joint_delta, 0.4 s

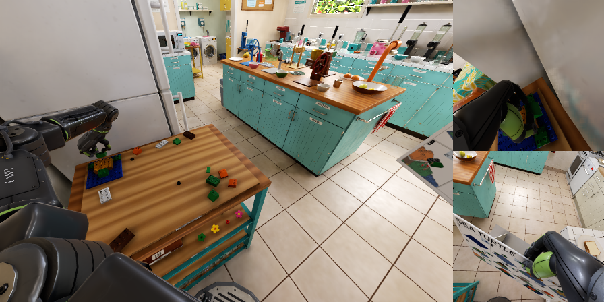R joints 134 52 -87 45 -104 112 -128, 478 -501 1289, 7 41 -91, 54 -78 -32, 0, tips 15 40 124, 21 53 126, 3 54 125, -12 52 121, -27 51 109. L joints 106 76 -123 56 68 -94 128, 329 746 907, 7 11 -99, 82 -57 -1, 11, tips 17 -28 107, 17 -64 108, 6 -44 67, -10 -42 60, -22 -40 54. Torso joints 383. Base. Head 24 41. Camera 99 34 1359, 69 30 -66, 40 -92 0

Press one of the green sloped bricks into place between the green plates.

R501499500498500500499501t500517493i499486494m501497499r500498499l500500500 L475506498517489533546497t500499499i500503499m500500500r500500500l500500500 B500500500
